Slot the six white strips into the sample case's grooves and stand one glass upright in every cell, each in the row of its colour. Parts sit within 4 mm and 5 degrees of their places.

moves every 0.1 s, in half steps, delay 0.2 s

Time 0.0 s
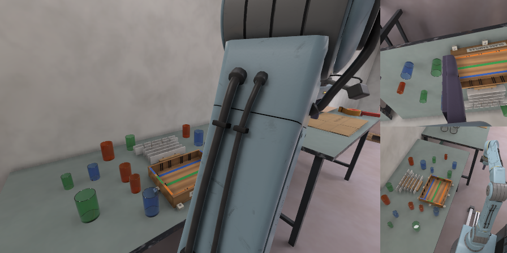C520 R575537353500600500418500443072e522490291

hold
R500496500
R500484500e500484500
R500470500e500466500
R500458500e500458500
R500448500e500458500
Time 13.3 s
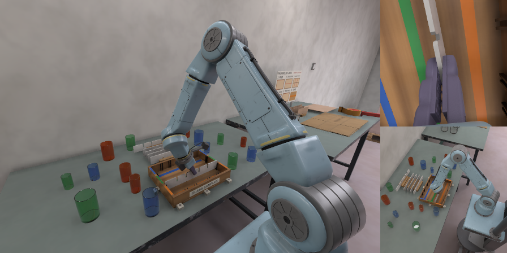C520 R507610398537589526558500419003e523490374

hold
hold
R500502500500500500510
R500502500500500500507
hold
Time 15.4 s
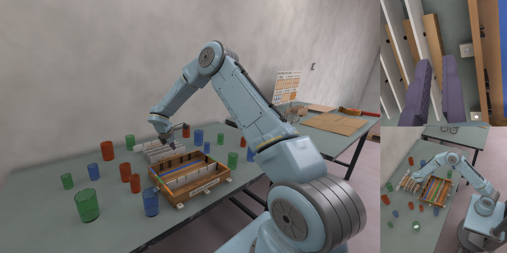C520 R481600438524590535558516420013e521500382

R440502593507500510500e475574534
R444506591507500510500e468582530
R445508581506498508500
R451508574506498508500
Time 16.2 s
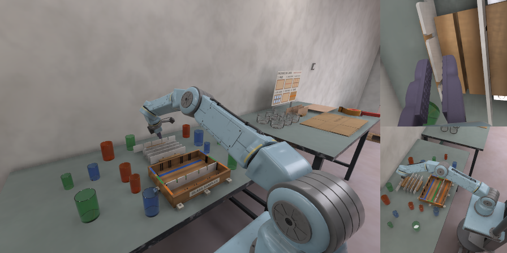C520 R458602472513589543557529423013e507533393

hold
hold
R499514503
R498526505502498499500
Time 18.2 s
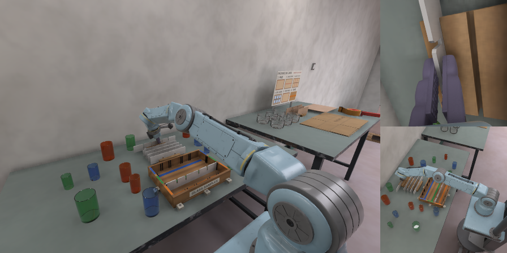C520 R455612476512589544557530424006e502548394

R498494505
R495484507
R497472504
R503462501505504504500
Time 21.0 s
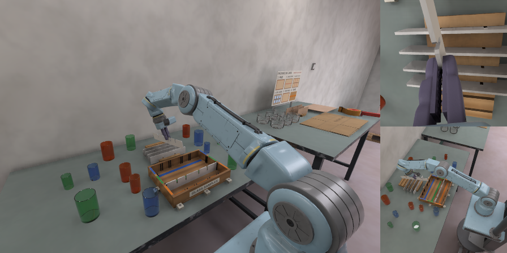C520 R474593446536592486427518434003e506530391

R511500474497538504500
R513498473497538504500
R513498473499536503500
R513498473499536503500
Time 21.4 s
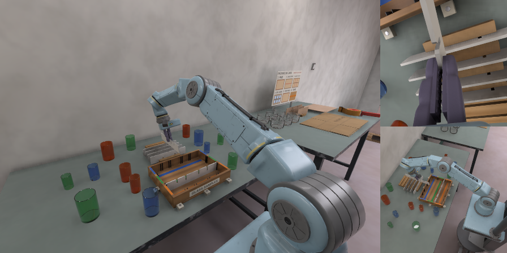C520 R477593440528593475411515457003e512523392

R513500473497536504500e538470503
R514500475497536504500e539472502
R512498476499536503500e534468496
R511500474499536503500e533468494
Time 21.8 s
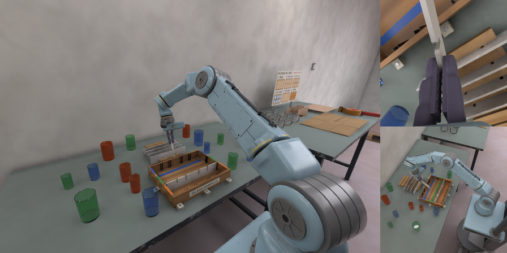C520 R480593434517593468402513483003e519516392

R514500475500536504500e535466493
R514500475500536504500e536466490
R513498473502536504500e533466489
R513500473502536504500
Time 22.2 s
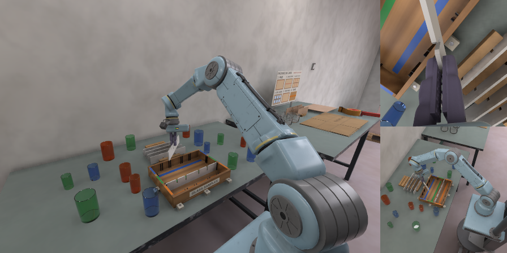C520 R483593428505594465401510511003e527509391

R514502475502536504500
R516502474499536503500
R516500474499536503500
R516502474502536504500
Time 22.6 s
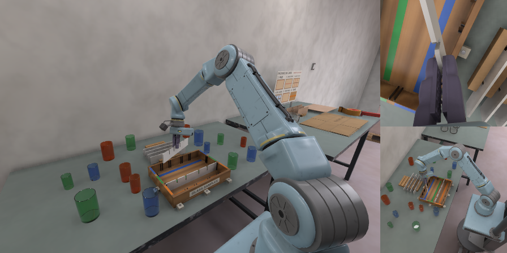C520 R486594422493594467408507539003e534501388

R516502471504536503500
R516504471504536503500
R516506471502536504500
R516506474501532502500
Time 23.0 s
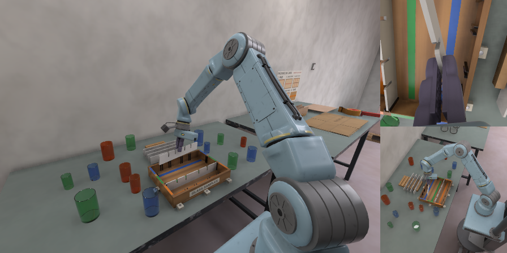C520 R489594416482594472422504563003e539494383

R511504483501522502500
hold
hold
hold
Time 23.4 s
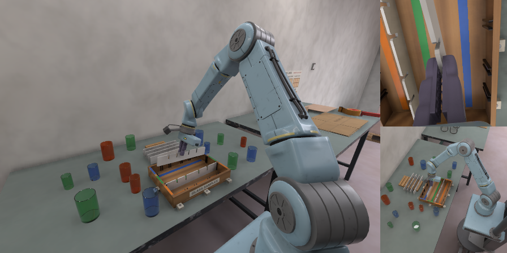C520 R492595412475594478437501577003e542489379

hold
hold
R498502501
hold
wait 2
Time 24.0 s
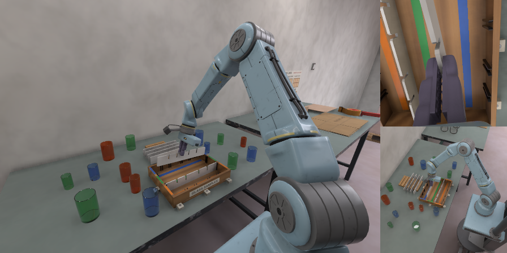C520 R492595412475594478436501577003e542489379

R502504495500506500500
R504508491502512499500
R503506494502510499500
R501502497500504500500
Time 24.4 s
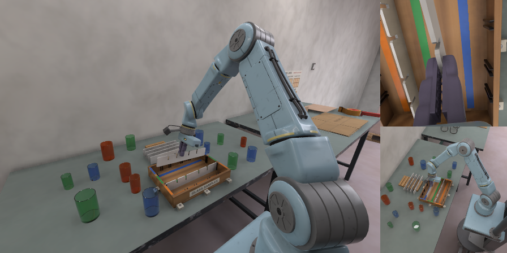C520 R492596411475594478438501578003e542489379

hold
hold
R500506500504500495500
R500514500510500488500
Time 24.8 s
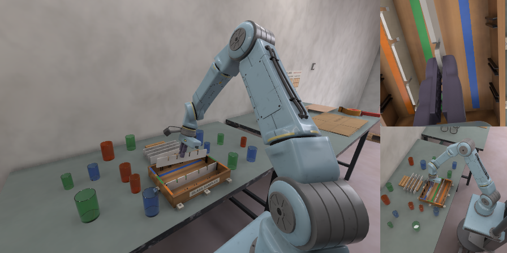C520 R492597411474594480441501581003e542488378

R499516498512502485500
R499516498510502485500
R499520498508500489500
R500524500
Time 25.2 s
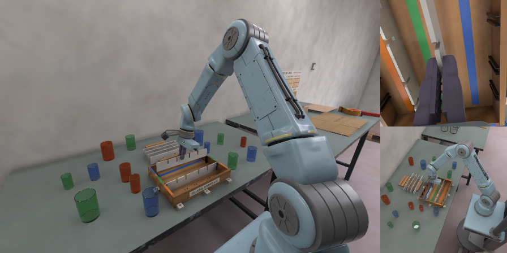C520 R492599410482597486442501581003e537487376

R501534502
R500546500
R497542499
R499530498500500500500
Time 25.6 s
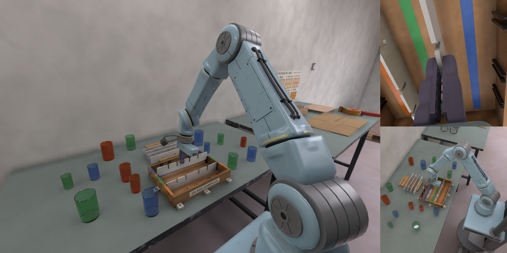C520 R493606410485598489442501581003e533490377

R499516498
hold
R500504500
hold
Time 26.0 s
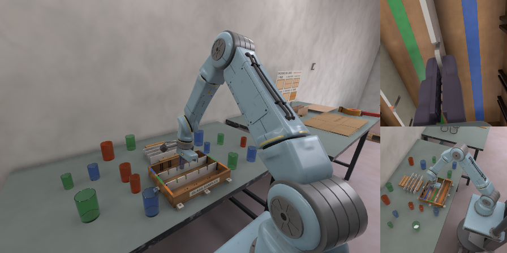C520 R492611410486598489442501581003e530493380

R500504500498500501510
R500504500498500501507
hold
hold
R500496500
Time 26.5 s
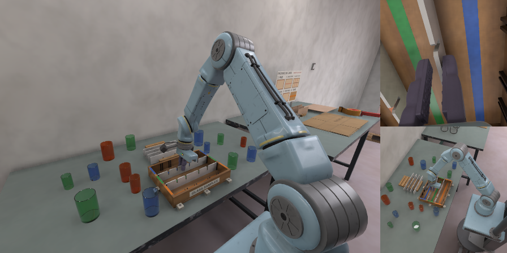C520 R492611410486598489442501581013e530494380

R499484503
R498472505e514486493
R496462509499500503500e518484491
R489456517497500504500e514486493
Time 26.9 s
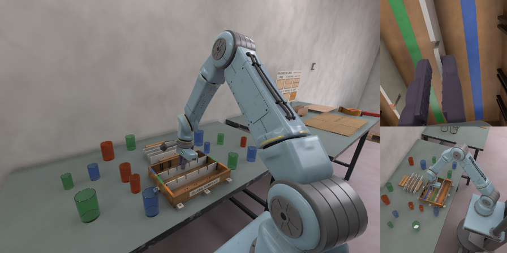C520 R492609411486598488442501581013e531493380

R473464539493500508500e513508511
R459476564491500514500
R452488580489500517500
R447494584488500520500
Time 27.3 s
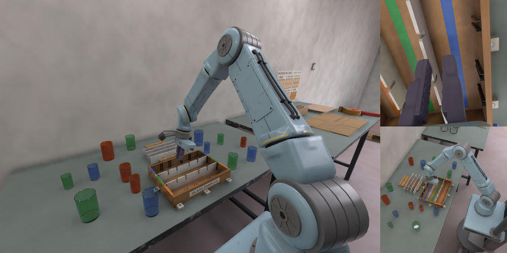C520 R489601415482597486442501581013e534491380

R446504585488500520500
R449510579489500517500
R465518557491500514500
R480522535496500509500
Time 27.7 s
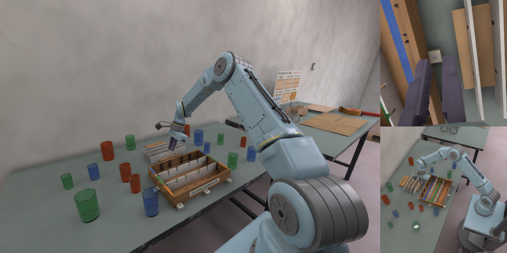C520 R477601435468592477442501581013e534506391

R491516516
hold
hold
hold
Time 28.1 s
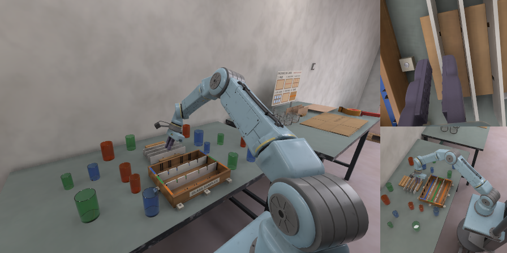C520 R473604442464589474441500581013e532518397

R501512497
R501524497500502500500
R502530499
R504528498
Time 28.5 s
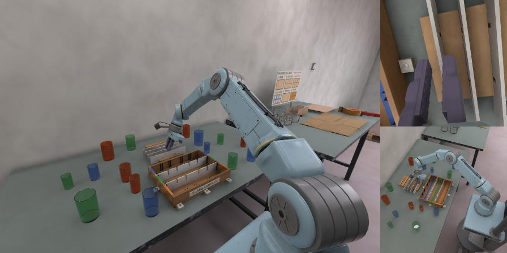C520 R472606442464589474442500581013e532518397

R503526496
R501522497e505514509
R500514500
hold
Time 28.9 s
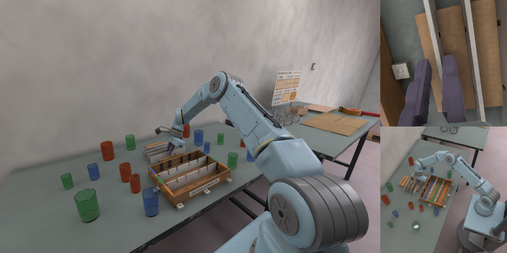C520 R473612441464589474442500581013e532521399

hold
R500498500500500500487
hold
hold
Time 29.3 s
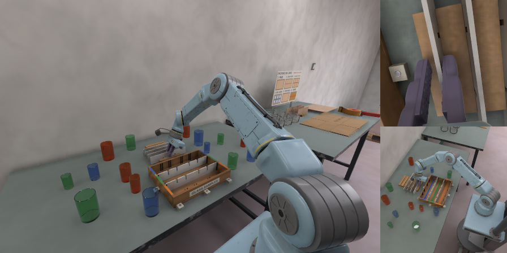C520 R473613441464589474442500582013e533522400

hold
hold
hold
R500498500
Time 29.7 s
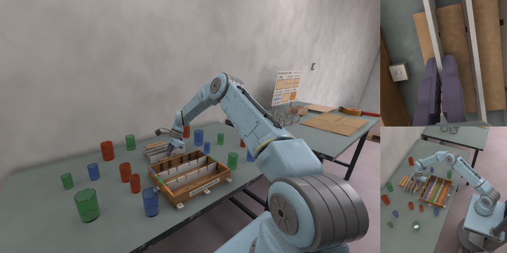C520 R473613441464589474442500581003e533522399

R500486500
R500472500500498500500
R501464497500494500500
R502462495500488500500
R504458486500476500500
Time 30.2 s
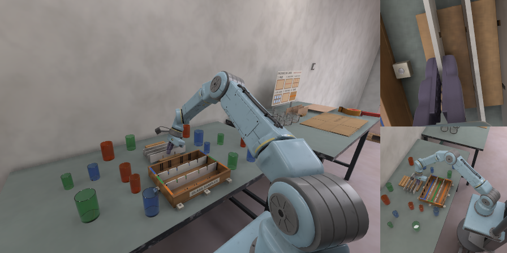C520 R473610441464589474442500581003e533520399

R507458474500466500500
R508464464500462500500
R510472459500462500500
R511482456499462498500
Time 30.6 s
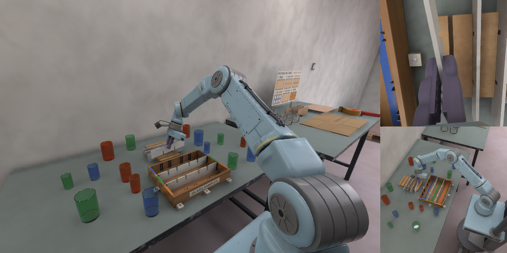C520 R474602439467589469431500573003e533516397

R511488456499462498500
R510492454500462500500
R512492455500462500500
R512494458500462500500
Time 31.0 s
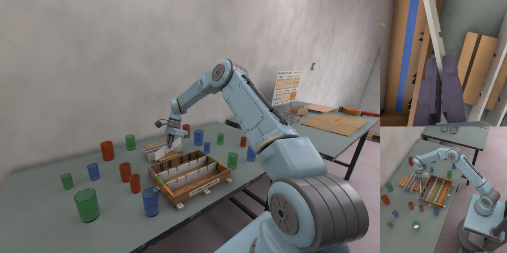C520 R476596429479589460412501547003e533511394

R512498458500462500500
R512498458499462498500e498490492
R511498456499462498500
R510502459500462500500
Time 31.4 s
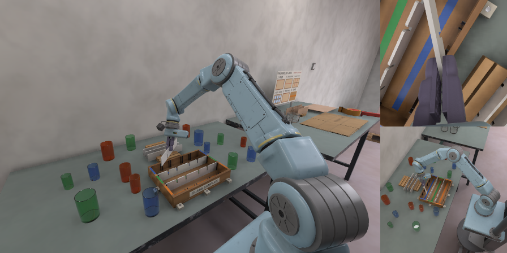C520 R479595419491589456402500520003e532507391

R512500458500462500500
R512500458500462500500
R511502456500462500500
R511504456500462500500
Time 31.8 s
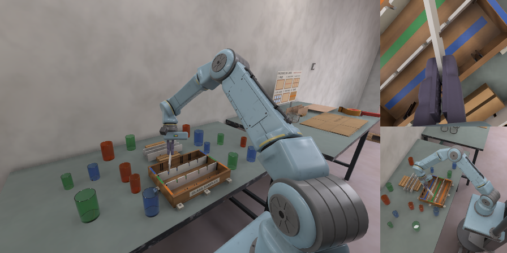C520 R481595411503589455400501494003e531504389

R512502455500462500500
R513506452500462500500
R511508453500464500500
R509512461499470498500e492494493
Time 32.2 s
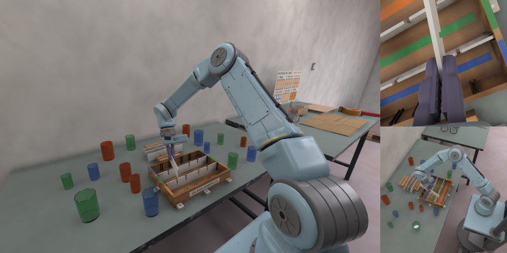C520 R484595400517589458407500462003e529500386

R505514475502480499500
R503510489500490500500
hold
hold
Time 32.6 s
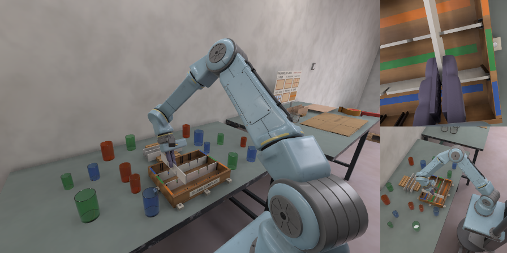C520 R486598392527589463418501443003e528498384

hold
R498512501
R497524504502500499500
R497526504
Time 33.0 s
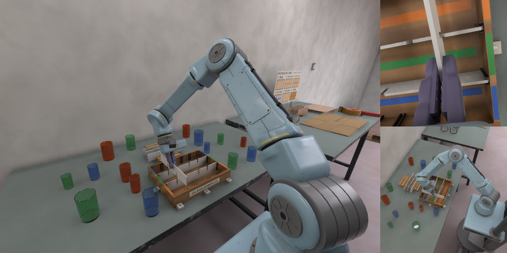C520 R486598391527589463419500442003e527498384

R500524500
R500534500
R500544500
R500540500
